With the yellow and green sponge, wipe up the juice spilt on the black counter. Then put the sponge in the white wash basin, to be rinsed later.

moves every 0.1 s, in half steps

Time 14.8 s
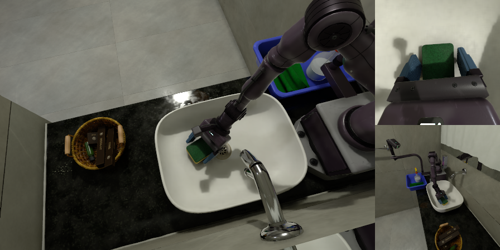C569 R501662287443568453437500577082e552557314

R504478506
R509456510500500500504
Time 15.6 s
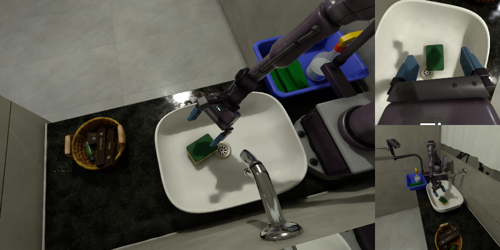C569 R504635297443568454437500578092e569539315

R501438532
R502452524
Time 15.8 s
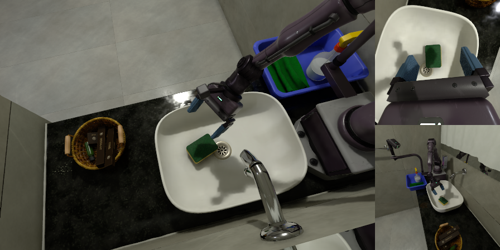C569 R504629300443568454437500578092e574535314

R500474513
R498492506
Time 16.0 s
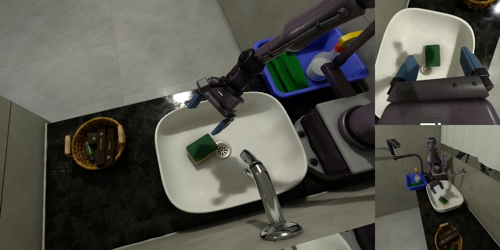C569 R504627301443568454437500578092e576533313

hold
R500500500
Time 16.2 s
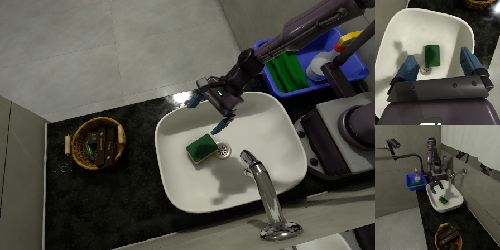C569 R504627302443568454437500578092e576533313

hold
hold
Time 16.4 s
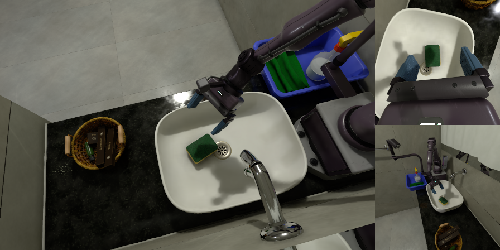C569 R504627302443568454437500578092e576533313

hold
hold
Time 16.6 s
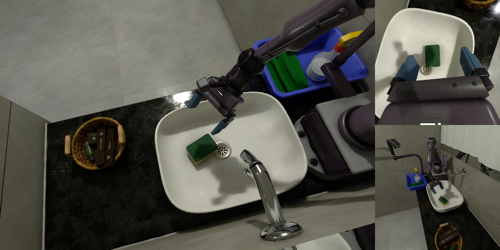C569 R504627302443568454437500578092e576533313

hold
hold
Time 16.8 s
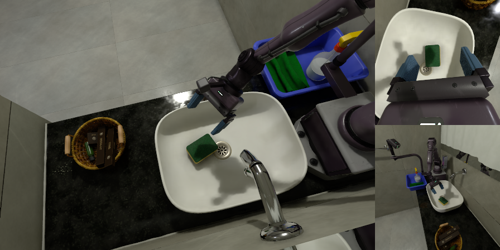C569 R504627302443568454437500578092e576533313

hold
hold
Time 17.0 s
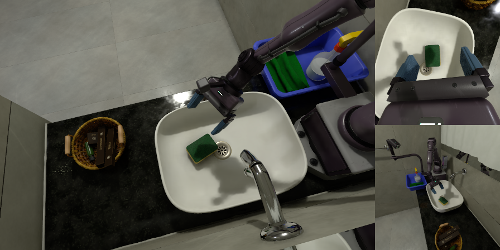C569 R504627302443568454437500578092e576533313

hold
hold
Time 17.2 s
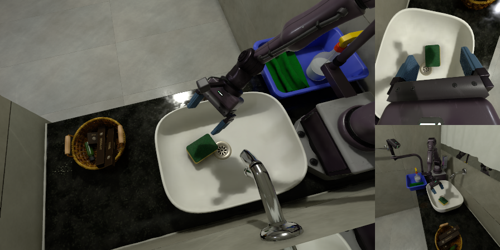C569 R504627302443568454437500578092e576533313

hold
hold
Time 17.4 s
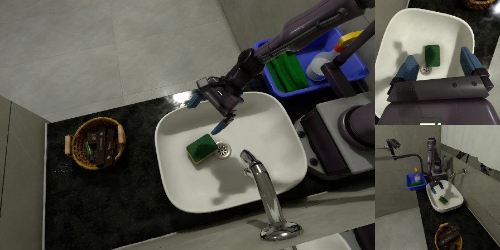C569 R504627302443568454437500578092e576533313

done
